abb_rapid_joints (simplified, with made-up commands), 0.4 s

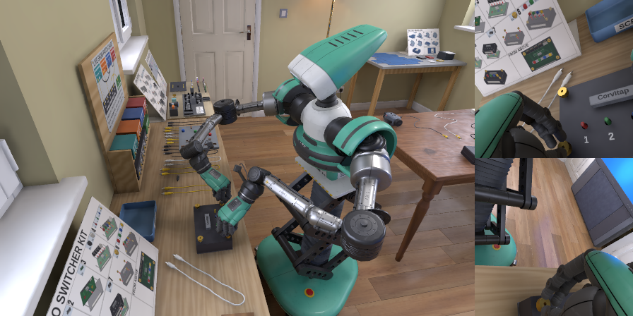R joints 87 32 -82 86 114 -82 -82, 457 -33 84, 1 1 -100, -69 72 0, 5, tips 15 37 125, 24 57 125, 7 57 125, -10 40 66, -21 39 59. L joints 79 52 -81 126 37 -86 85, 486 128 85, 1 -2 -100, -98 -18 -1, 5, tips 15 -37 125, 24 -57 126, 6 -56 125, -10 -40 66, -21 -39 60. Torso joints 189. Base. Camera 713 768 805, -31 -78 -54, -93 37 1
T_ROB_R: MoveAbsJ [86.5,31.6,-82.2,86.4,114.3,-82.5,-82.5], v10, fine, tool0;
T_ROB_R: g_MoveTo 4.6;
T_ROB_R: Set_thumb [14.6,37.0,124.6];
T_ROB_R: Set_index [23.6,56.8,125.5];
T_ROB_R: Set_middle [6.6,56.5,125.3];
T_ROB_R: Set_ring [-9.8,40.5,66.1];
T_ROB_R: Set_little [-20.9,38.9,59.3];
T_ROB_L: MoveAbsJ [79.0,51.8,-80.8,126.1,37.0,-86.2,84.8], v10, fine, tool0;
T_ROB_L: g_MoveTo 4.6;
T_ROB_L: Set_thumb [14.8,-36.9,124.9];
T_ROB_L: Set_index [23.6,-56.7,125.9];
T_ROB_L: Set_middle [6.3,-56.5,125.3];
T_ROB_L: Set_ring [-9.7,-40.3,66.1];
T_ROB_L: Set_little [-21.2,-39.1,59.6];
Set_torso [189.4];
Set_base [0.0,0.0,0.0];

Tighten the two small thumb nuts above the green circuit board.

T_ROB_R: MoveAbsJ [86.6,24.3,-83.3,77.9,113.6,-92.9,-98.4], v100, fine, tool0;
T_ROB_R: g_MoveTo 4.7;
T_ROB_R: Set_thumb [15.2,37.3,123.8];
T_ROB_R: Set_index [24.2,56.2,124.8];
T_ROB_R: Set_middle [6.6,56.4,125.3];
T_ROB_R: Set_ring [-9.8,40.5,66.8];
T_ROB_R: Set_little [-20.7,38.9,59.3];
T_ROB_L: MoveAbsJ [77.9,43.9,-81.6,121.7,34.8,-100.1,101.0], v80, fine, tool0;
T_ROB_L: g_MoveTo 5.0;
T_ROB_L: Set_thumb [14.8,-37.0,124.8];
T_ROB_L: Set_index [23.6,-56.6,125.9];
T_ROB_L: Set_middle [6.2,-56.7,124.9];
T_ROB_L: Set_ring [-10.0,-40.2,66.8];
T_ROB_L: Set_little [-21.0,-38.9,60.1];
Set_base [0.0,0.1,0.0];
